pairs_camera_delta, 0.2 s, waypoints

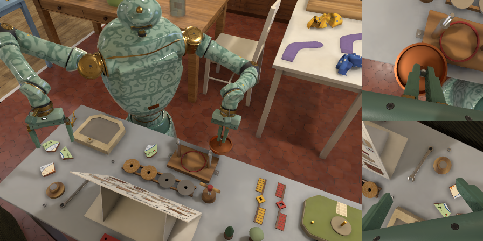R -466 77 976, 9 88 47, -97 18 -16, 110. L 173 79 1127, -12 87 47, -91 -28 29, 11. Base. Camera 1008, -1 -68 -73

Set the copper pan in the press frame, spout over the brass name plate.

R: position x=+0 y=+0 z=+0 | L: position x=-44 y=-10 z=+18 rotation rx=+0.4 ry=-2.6 rz=-2.4 grip=-11 | base forward=+0 left=+0 turn_left=+0.0
